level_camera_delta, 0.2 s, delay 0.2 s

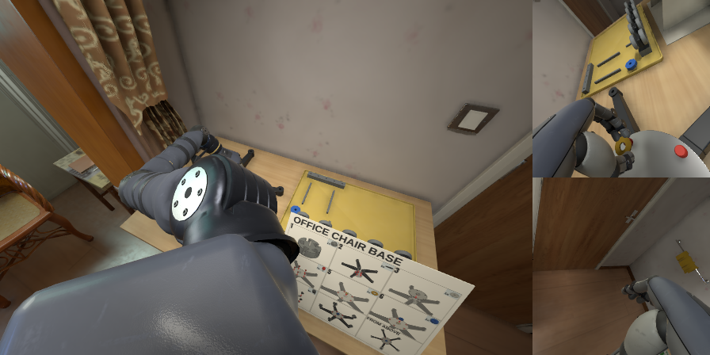R 490 237 -245, 0 100 0, 95 0 32, 96, tips 15 -12 123, 21 106 124, 4 106 125, -13 107 122, -28 104 102. L -139 626 569, 1 100 0, -99 1 12, 18, tips 15 -30 124, 23 -62 125, 7 -66 124, -10 -43 56, -22 -42 51. Base. Head 72 48. Camera 735, 0 74 67, 100 0 0

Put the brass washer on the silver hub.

R500500500 L450517522500497501485t501492498i499503499m500505498r500500500l501501500 B500500500
